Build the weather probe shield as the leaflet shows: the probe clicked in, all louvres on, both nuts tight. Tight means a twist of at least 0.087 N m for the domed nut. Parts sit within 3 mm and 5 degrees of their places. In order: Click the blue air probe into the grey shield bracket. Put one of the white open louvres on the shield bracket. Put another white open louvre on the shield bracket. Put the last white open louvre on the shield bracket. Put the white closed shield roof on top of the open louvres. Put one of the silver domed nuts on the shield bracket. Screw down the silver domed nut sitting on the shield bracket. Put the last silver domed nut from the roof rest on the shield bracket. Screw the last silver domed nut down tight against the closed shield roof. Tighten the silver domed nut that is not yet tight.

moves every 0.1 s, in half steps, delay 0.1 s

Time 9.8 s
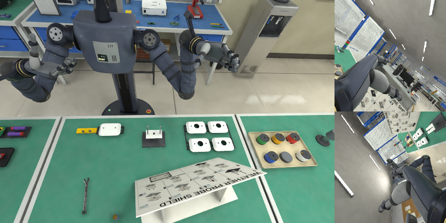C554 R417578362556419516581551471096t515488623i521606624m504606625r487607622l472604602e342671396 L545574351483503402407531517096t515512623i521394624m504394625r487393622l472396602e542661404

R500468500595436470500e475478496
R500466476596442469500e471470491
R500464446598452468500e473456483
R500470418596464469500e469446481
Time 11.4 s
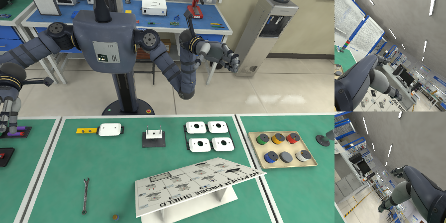C554 R397606304511554416543421455096t515488623i521606624m504606625r487607622l472604602e317632392 L545574351483503401407531517096t515512623i521394624m504394625r487393622l472396602e542661405

R433572497553534481500e484468512
R436564504547534483500e487474512
R443554510539532486500e487474512
R449548515535528490500e487478512
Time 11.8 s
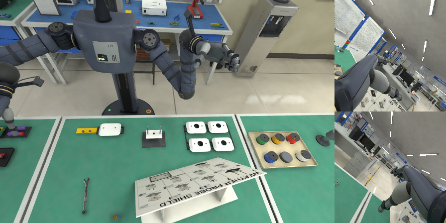C554 R383622305503580440517441421096t515488623i521606624m504606625r487607622l472604602e313625395 L545574351483503402407531517096t515512623i521394624m504394625r487393622l472396602e542660405

R456538515529524492500e490484510
R467528512522520493500e495488504
R475520510515514497500e497494502
R486512508509508499500e498496504
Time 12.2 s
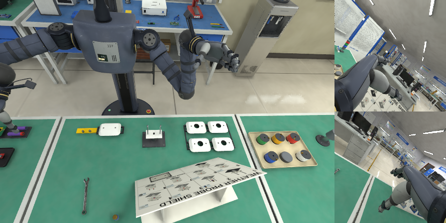C554 R374630308500590457499457410096t515488623i521606624m504606625r487607622l472604602e311622397 L544574351483503402407531517096t515512623i521394624m504394625r487393622l472396602e542661405

R494504505504504499500
hold
hold
hold
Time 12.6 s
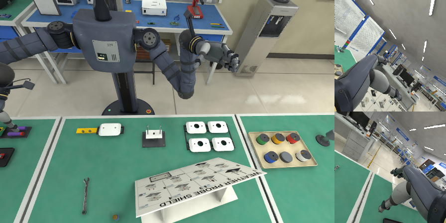C554 R372631309499591459497459409096t515488623i521606624m504606625r487607622l472604602e311621398 L544574351483503402407531517096t515512623i521394624m504394625r487393622l472396602e541661405

hold
hold
B500500501
B500500509
B500500524
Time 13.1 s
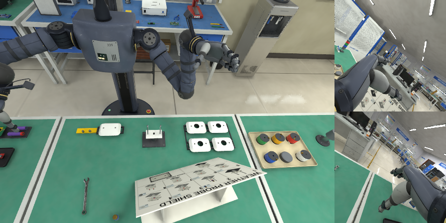C554 R372631309499591459497459409096t515488623i521606624m504606625r487607622l472604602e311621397 L545574351483503401407531517096t515512623i521394624m504394625r487393622l472396602e541661405

R503500498 L504500502 B500500541
B500500554
R506498501 B500500563
L501500502 B500500569
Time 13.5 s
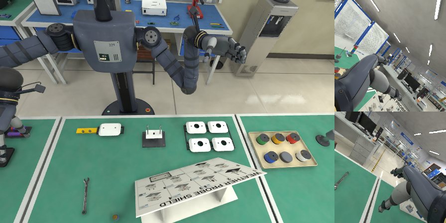C554 R390631303504591459506459409096t515488623i521606624m504606625r487607622l472604602e319621385 L556574364494503400405531507096t515512623i521394624m504394625r487393622l472396602e547661417

R501500502 L500500503 B500500572
B500500571
B500500565
R500498500 B500500555
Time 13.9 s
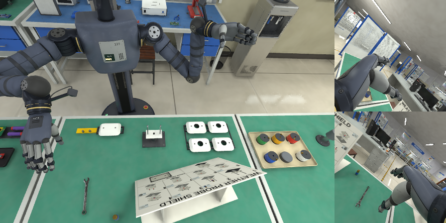C554 R420631299511591461523459412096t515488623i521606624m504606625r487607622l472604602e339621363 L573574388512503401406531490096t515512623i521394624m504394625r487393622l472396602e555661442

B500500542
R496500498 L496498498 B500500527
R494500499 L496498495
R494500499
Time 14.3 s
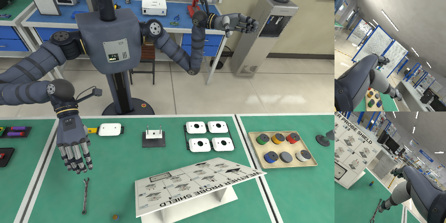C554 R447631299517591463537459416096t515488623i521606624m504606625r487607622l472604602e353621352 L584574412527503404408531475096t515512623i521394624m504394625r487393622l472396602e557661459

hold
hold
R500500500
hold
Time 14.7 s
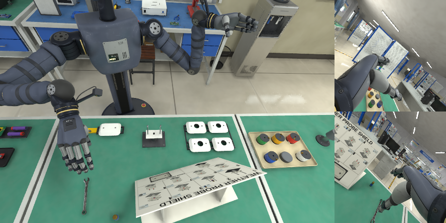C554 R447631299517591463537459416096t515488623i521606624m504606625r487607622l472604602e353621352 L584574411527503404408531475096t515512623i521394624m504394625r487393622l472396602e557661459

hold
hold
L499500498
L495500489505502496500
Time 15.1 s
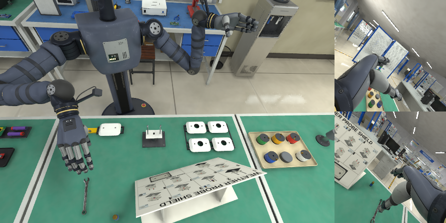C554 R447631299517591463537459416096t515488623i521606624m504606625r487607622l472604602e353621352 L584574411527503404408531475096t515512623i521394624m504394625r487393622l472396602e557661459

L488498474513508488500
L480496455523512481500
L471500437530516473500e514480505
L462508421538520467500
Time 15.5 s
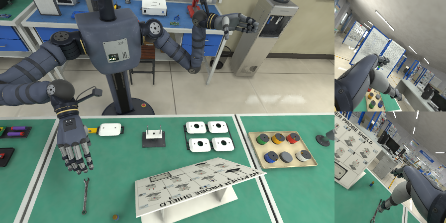C554 R447631299517591463537459416096t515488623i521606624m504606625r487607622l472604602e353621352 L581574406523510403410540483096t515512623i521394624m504394625r487393622l472396602e559659460

L455518411543524461500
L452528407549528455500
L452544404552530452500
L454560407555532450500e523460521
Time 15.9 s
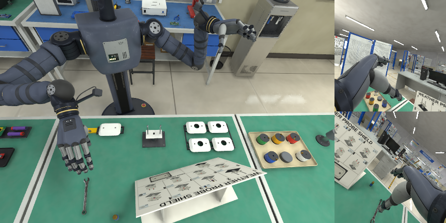C554 R447631299517591463537459416096t515488623i521606624m504606625r487607622l472604602e353621352 L572578387514536408425564514096t515512623i521394624m504394625r487393622l472396602e563652462

L461578412555534450500e524460532
L472592424553534451500e521458532
L484604440550534453500e519458536
L497610455548532457500e517458540
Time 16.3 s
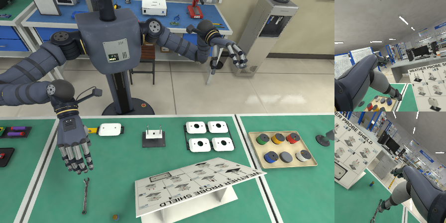C554 R447631299517591463537459416096t515488623i521606624m504606625r487607622l472604602e353621352 L563595369512566426459572557096t515512623i521394624m504394625r487393622l472396602e567643467

L510612470544530463500e514460539
L521612482539528469500e511462539
L531608495536524474500e509466540
L538598507532520479500e507468537
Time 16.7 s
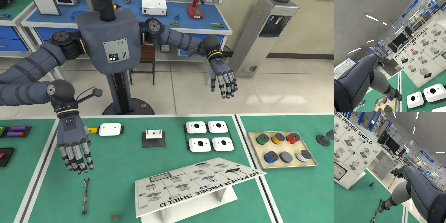C554 R447631299517591463537459416096t515488623i521606624m504606625r487607622l472604602e353621352 L565620363519583447493555583096t515512623i521394624m504394625r487393622l472396602e570635475

L541588515525516484500e504474536
L539576519521512487500e502478530
L534562520517510490500e502480526
L530546518511506492500e500488517
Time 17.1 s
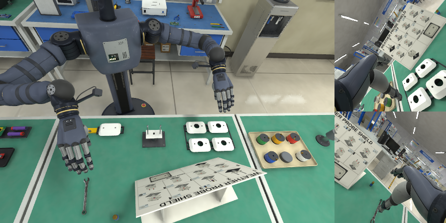C554 R447631299517591463537459416096t515488623i521606624m504606625r487607622l472604602e353621352 L573639366525589462510537592096t515512623i521394624m504394625r487393622l472396602e571629482

L522532513506504495500e499494513
L510518507503502498500e500496510
hold
L500500500
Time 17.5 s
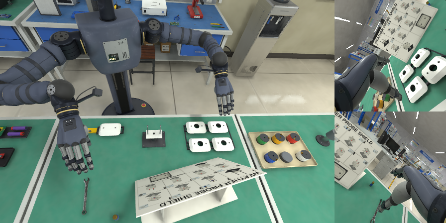C554 R447631299517591463537459416096t515488623i521606624m504606625r487607622l472604602e353621352 L578647369527590466515531594096t515512623i521394624m504394625r487393622l472396602e571627485

hold
hold
R507510490t500505501i500496501m500495500r500495500l500497502
R513520478499500498500t500512501i500488501m500488500r500488500l500491505
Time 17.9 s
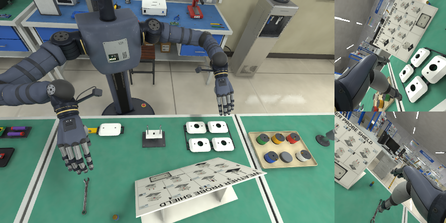C554 R447631299517591463537459416096t515488623i521605624m504606625r487607622l472604602e353621352 L578647369527590466515531594096t515512623i521394624m504394625r487393622l472396602e571627485

R520532466497500500500t500512501i500487501m500488500r500488500 L500500500
R522536459496500498500t500513500i500489500m500488500r500488500l501491504
R529544452496500498500t500512500i500489500m500488500r500488500l501490503
R531550445496500498500t500512500i500489500m500488500r500488500l500490502
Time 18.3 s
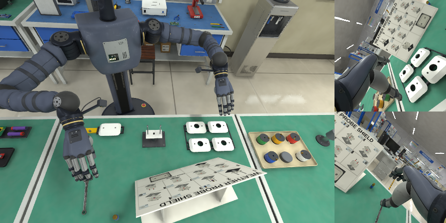C554 R451638291518590461536457417072t515504624i521590626m504591625r488591622l472593608e357624350 L578647369527590466515531594096t515512623i521394624m504394625r487393622l472396602e571627485

R534556441496500498500t500512500i500489500m500488500r500488500l500488501
R535556440495500496500t500511500i500489500m500488500r500488500l500488500e542522489
R532560442493500498500t500510500i500493500m500493500r500495500l500490500
R529562444493500498500t500502500i500494500m500495500r500495500l500496500
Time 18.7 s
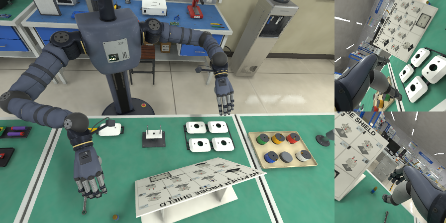C554 R458649280519590460536455418045t515517624i521577626m504577625r488577622l473579609e365630348 L578647369527590466515531594096t515512623i521394624m504394625r487393622l472396602e571627485

R523564451t500502500m500497500r500497500l500498500
R520562456496500498500t500502499i500497499r500497500
R511560465495500496500t501510498i500494499m500497499
R506552474t500501500i500499500m500499500
